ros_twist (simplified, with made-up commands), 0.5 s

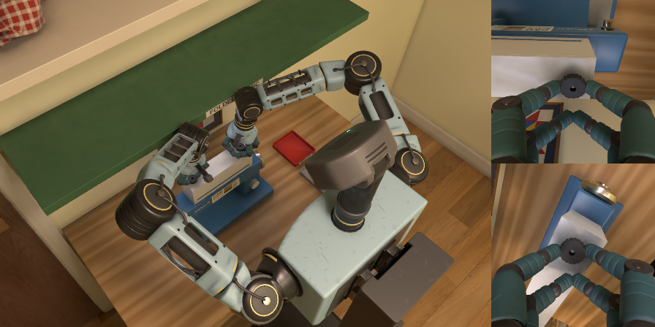R 494 -77 271, 11 7 -99, -87 -47 -13, 22, tips 18 -19 131, 19 18 130, -19 5 127, -19 -7 127. L 522 92 274, 23 0 -97, -1 100 0, 21, tips 19 19 130, 19 -19 130, -19 -6 126, -19 7 126. Base. Camera -140 444 1349, 44 -38 -81, -65 -76 0

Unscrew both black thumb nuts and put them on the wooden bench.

right_twist: {linear: {x: -0.001, y: 0.001, z: 0.000}, angular: {x: 0.00, y: 0.00, z: 0.05}}
right_gripper: {position: 0.007}
right_thumb: {thumb_x: -0.001, thumb_y: 0.000, thumb_z: 0.002}
right_index: {index_x: 0.000, index_y: 0.000, index_z: 0.000}
right_middle: {middle_x: 0.000, middle_y: 0.000, middle_z: 0.003}
right_ring: {ring_x: 0.000, ring_y: 0.000, ring_z: 0.000}
left_twist: {linear: {x: 0.000, y: 0.002, z: 0.001}, angular: {x: -0.01, y: -0.01, z: 0.05}}
left_gripper: {position: 0.006}
left_thumb: {thumb_x: 0.000, thumb_y: 0.000, thumb_z: 0.000}
left_index: {index_x: 0.000, index_y: 0.000, index_z: 0.000}
left_middle: {middle_x: 0.000, middle_y: 0.000, middle_z: 0.000}
left_ring: {ring_x: 0.000, ring_y: 0.000, ring_z: 0.000}
cmd_vel: {linear: {x: 0.000, y: 0.000}, angular: {z: 0.000}}
